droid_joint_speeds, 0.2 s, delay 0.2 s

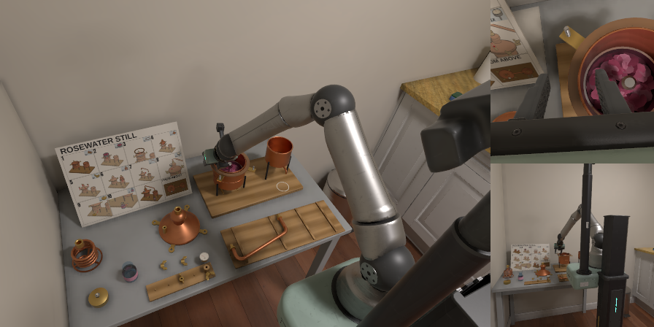R joints -2 46 24 100 -88 22 -83, 670 186 189, 56 4 -82, -2 -100 -7, 50. Torso joints 576. Base. Camera -132 495 1038, 62 -35 -70, -41 -91 9

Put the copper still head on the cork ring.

[0.03, -0.16, 0.14, 0.02, 0.42, 0.18, -0.29, 0.53, 0.000, 0.000, 0.000, 0.00]
